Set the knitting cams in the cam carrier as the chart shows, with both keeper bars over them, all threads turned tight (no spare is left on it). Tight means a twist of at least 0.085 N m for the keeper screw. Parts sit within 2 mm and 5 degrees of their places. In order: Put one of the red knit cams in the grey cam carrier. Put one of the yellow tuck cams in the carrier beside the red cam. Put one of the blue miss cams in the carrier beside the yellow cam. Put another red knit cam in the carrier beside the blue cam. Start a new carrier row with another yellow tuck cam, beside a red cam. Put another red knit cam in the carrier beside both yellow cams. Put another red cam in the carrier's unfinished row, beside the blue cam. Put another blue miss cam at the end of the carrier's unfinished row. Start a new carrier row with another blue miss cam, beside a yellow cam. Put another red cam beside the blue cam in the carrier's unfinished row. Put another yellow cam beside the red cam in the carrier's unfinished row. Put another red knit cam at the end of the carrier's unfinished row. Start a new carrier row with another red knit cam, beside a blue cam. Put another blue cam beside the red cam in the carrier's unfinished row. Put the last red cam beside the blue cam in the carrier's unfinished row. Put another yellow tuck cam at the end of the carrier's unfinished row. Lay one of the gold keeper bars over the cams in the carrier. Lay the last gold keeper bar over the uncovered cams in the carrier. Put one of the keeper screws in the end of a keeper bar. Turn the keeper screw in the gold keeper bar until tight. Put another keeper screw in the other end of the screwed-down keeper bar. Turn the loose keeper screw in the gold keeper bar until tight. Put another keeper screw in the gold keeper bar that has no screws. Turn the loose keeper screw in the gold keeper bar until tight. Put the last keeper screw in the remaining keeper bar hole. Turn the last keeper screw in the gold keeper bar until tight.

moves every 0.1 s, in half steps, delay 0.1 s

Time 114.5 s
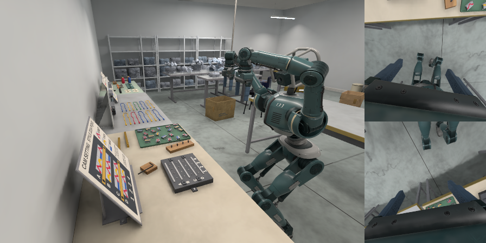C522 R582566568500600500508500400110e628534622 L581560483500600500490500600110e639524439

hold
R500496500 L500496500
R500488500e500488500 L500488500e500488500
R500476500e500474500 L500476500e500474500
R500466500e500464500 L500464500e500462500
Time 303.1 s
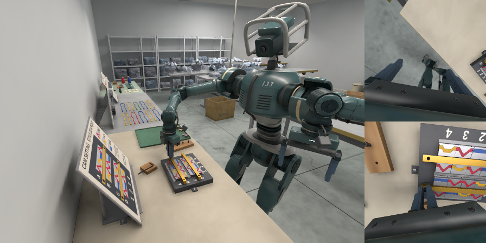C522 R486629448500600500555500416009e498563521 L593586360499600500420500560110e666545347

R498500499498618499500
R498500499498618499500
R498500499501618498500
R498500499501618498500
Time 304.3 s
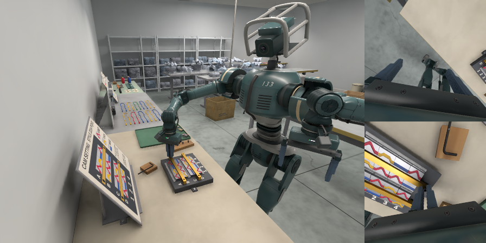C522 R486629448500600500413500549009e501571521 L593586360499600500420500560110e666545347

R498500499500618500500
R498500499500618500500
R498500499500618500500e503508499
R498500499500618500500
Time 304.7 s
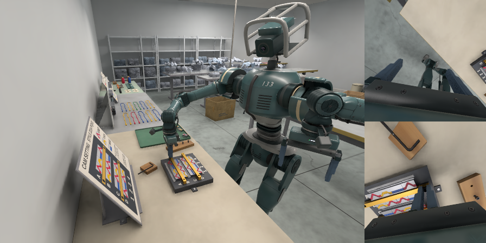C522 R486629448500600500483500599009e502574521 L593586360499600500420500560110e666545347

R498500499500618500500
R498500499501618498500
R498500499501618498500
R498500499500614500500
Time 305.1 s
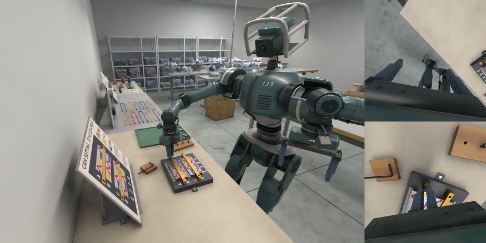C522 R486629448500600500574500567009e503578521 L593586360499600500420500560110e666546347

R498500499500592500500
R498500499500558500510
R498500499500510500508
R498500499500464500500
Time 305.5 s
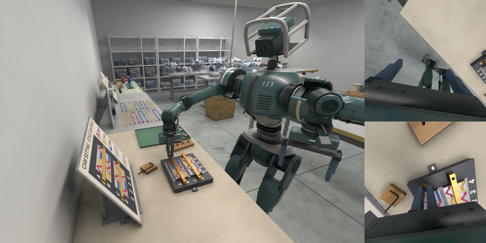C522 R486629448500600500598500518011e504580520 L593586360499600500420500560110e666546347

R500500500499422502500
R502500501499394502500
R503500499500384500500
R500500500500382500500
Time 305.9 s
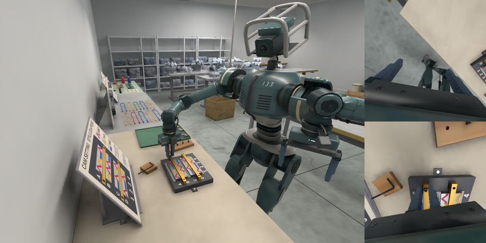C522 R486629448500600500570500571017e503577521 L593586360499600500420500560110e666546347

R500500500499380502500
R500500500499380502500
R500500500499380502500
R498500499499382502500
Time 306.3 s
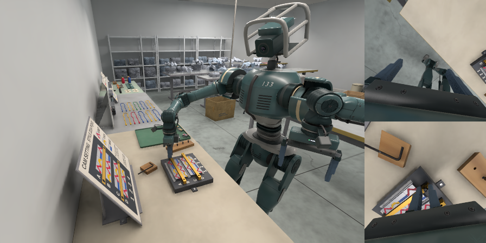C522 R486629448500600500499500600017e502574521 L593586360499600500420500560110e666546347

R500500500500382500500
R500500500502380501500
R500500500499380502500
R503500499499380502500
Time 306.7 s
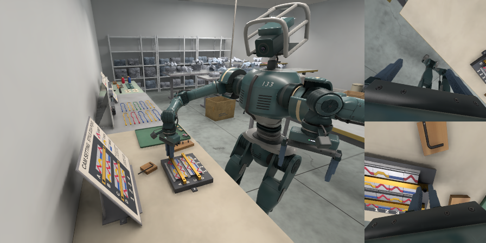C522 R485629448500600500421500562017e501571521 L593586360499600500420500560110e666546347

R500500500499380502500
R500500500500382500500
R500500500500382500500
R500500500500380500500
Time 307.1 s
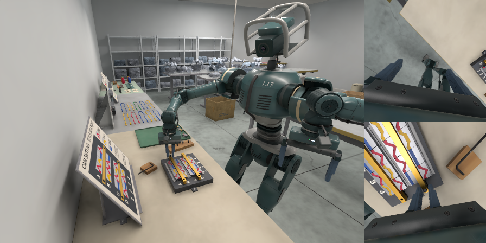C522 R486629447500600500403500477017e500569521 L593586360499600500420500560110e666546347

R500500500500380500500
R500500500499382502500
R500500500499382502500
R500500500500380500500
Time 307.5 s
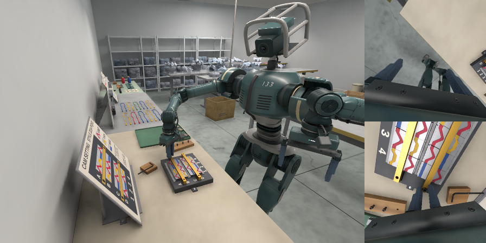C522 R486629447500600500457500410017e499566521 L593586360499600500420500560110e666546347

R500500500500380500500
R500500500499380502500
R500500500499382502500
R500498500500386500500
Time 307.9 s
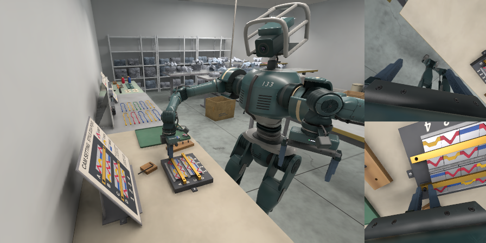C522 R486629447500600500544500410017e499564521 L593586360499600500420500560110e666546347

R500500500500408500500
R500500500499436502483
R500500500500468500500
R500500500500490500500
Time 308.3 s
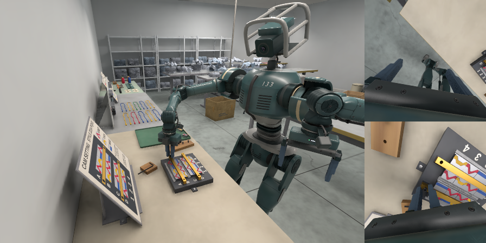C522 R486629447500600500592500462010e498563521 L593586360499600500420500560110e666546347

hold
hold
hold
R500500500500522500500
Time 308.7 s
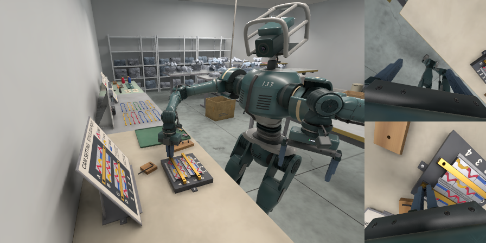C522 R486629447500600500593500463009e498563521 L593586360499600500420500560110e666546347

R500500500500550500500
R500500500501580498500
R500500500501604498500
R500500500501616498500e501504498
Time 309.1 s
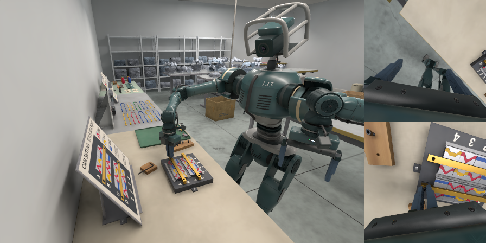C522 R485629448500600500567500426009e498564521 L593586360499600500420500560110e666546347

R500500500500618500500
R500500500500620500500
R501500498501620498500
R501500498501620498500
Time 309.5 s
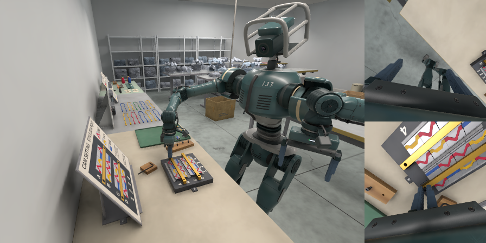C522 R485629448500600501473501404009e499566521 L593586360499600500420500560110e666545347

R501500498498618499500
R501500498498618499500
R501500498500620500500
R499500497500620500500
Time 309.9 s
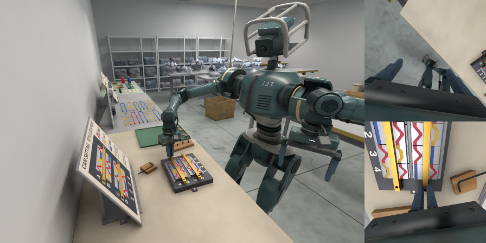C522 R486629448500600500413500450009e499567521 L593586360499600500420500560110e666545347

R499500497498618499500
R499500497498618499500
R499500497500620500500
R499500497500620500500
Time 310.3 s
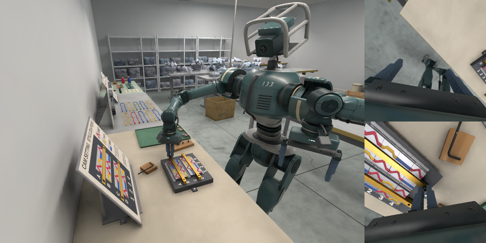C522 R486629448500600500407500537009e500570521 L593586360499600500420500560110e666545347

R497500497500620500500
R497500497500620500500e503508499
R497500497500620500500
R496500499500618500500
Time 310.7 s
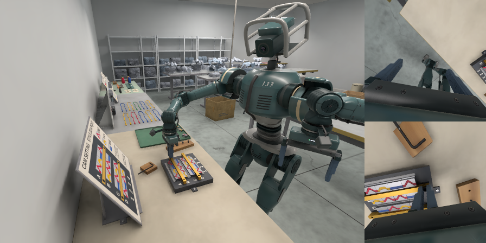C522 R486629448500600500471500596009e501573521 L593586360499600500420499560110e666546347

R496500499500618500500
R496500499500620500500
R496500499500620500500
R496500501500620500500
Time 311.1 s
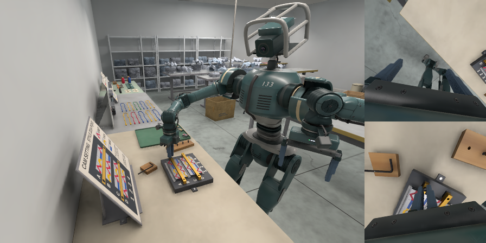C522 R486629447500600500557499582009e502576521 L593586360499600500420499560110e666546347

R496500501500616500500
R496500501500592500500
R497500501500560500510
R497500501499510502508
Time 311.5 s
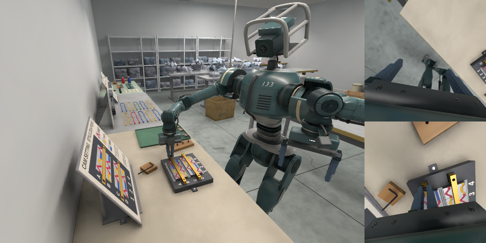C522 R486630447500600500598500522009e504580520 L593586360499600500420499560110e666546347

R497500501501464503500
R500500500502422501500
R501500498500394500500
R500500500500384500500
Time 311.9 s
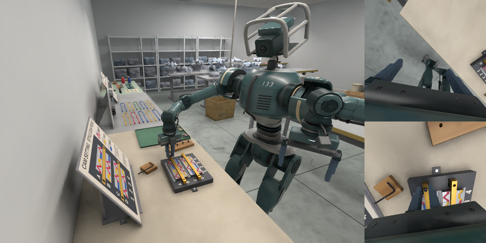C522 R486630447500600500584500554017e503579520 L593586360499600500420500560110e666546347

R500500500499382502500
R500500500499380502500
R500498500500380500500
R500500500500380500500
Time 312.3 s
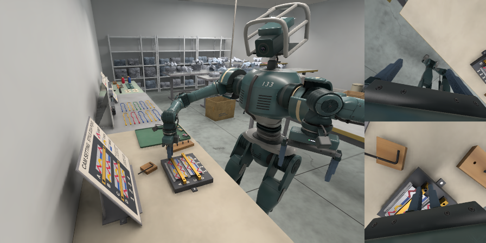C522 R486629447500600500510500599017e502575521 L593586360499600500420500560110e666546347

R500500500499380502500
R500500500499382502500
R500498500500382500500
R500500500500380500500
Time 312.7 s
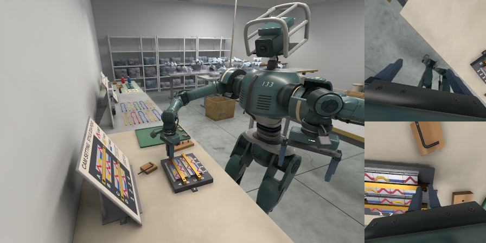C522 R485629447500600500429500570017e501572521 L593586360499600500420500560110e666546347

R500500500499380502500
R500500500499382502500
R500500500500382500500
R500500500500380500500
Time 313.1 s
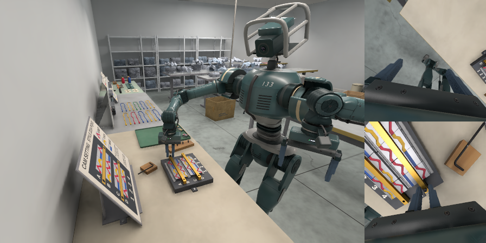C522 R486630447500600500401500488017e500569521 L593586360499600500420500560110e666546347

R500500500500380500500
R500500500499380502500
R500500500499380502500
R500500500500382500500
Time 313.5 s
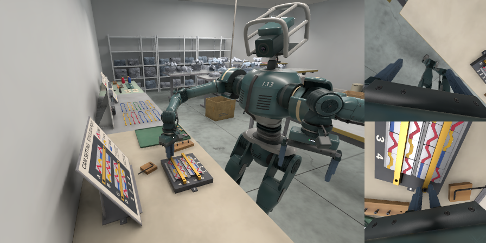C522 R485629447500600500448500415017e499567521 L593586360499600500420500560110e666546347

R500500500500382500500
R500498500499380502500
R500498500499380502500
R500500500500382500500
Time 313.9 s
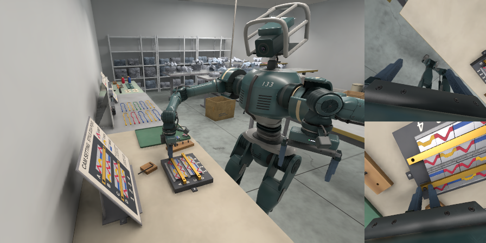C522 R485629448500600500534500406017e499565521 L593586360499600500420500560110e666546347

R500500500502386501500
R500500500501408503500
R500500500500436500483
R500500500500468500500
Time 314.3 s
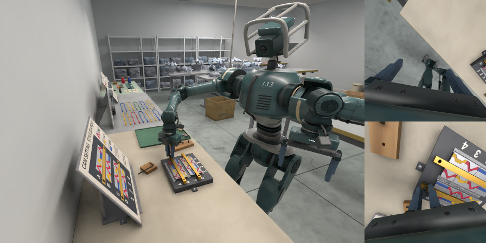C522 R486629447500600500589501455017e498563520 L593586360499600500420500560110e666546347

R500500500500490500500
hold
hold
hold
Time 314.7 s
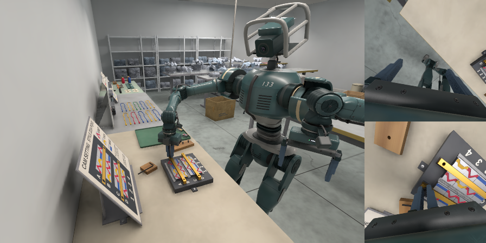C522 R486629448500600500593500463009e498563520 L593586360499600500420500560110e666546347

hold
hold
R500500500500522500500
R500500500500548500500
